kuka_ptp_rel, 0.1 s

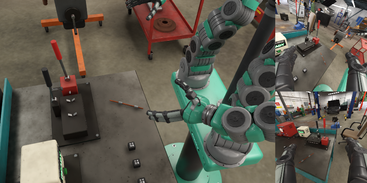R joints 89 -6 15 35 43 28 -23, 344 -335 357, 86 44 -27, 44 -90 -5, 126, tips 0 -75 146, 12 74 147, -12 74 147. L joints 63 -7 11 35 45 30 -12, 355 183 356, 56 -75 -34, -73 -65 23, 126, tips 0 75 145, 12 -74 147, -12 -74 147. Camera 564 657 961, -16 -64 -75, -98 19 5

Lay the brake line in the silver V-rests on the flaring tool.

L: PTP_REL {A1 -0.82, A2 -0.29, A3 -0.17, A4 0.05, A5 0.46, A6 -0.37, A7 0.44}
L: SET_thumb({thumb_x 0.0, thumb_y -3.5, thumb_z 0.0})
L: SET_index({index_x 0.0, index_y 3.5, index_z 0.0})
L: SET_middle({middle_x 0.0, middle_y 3.5, middle_z 0.0})
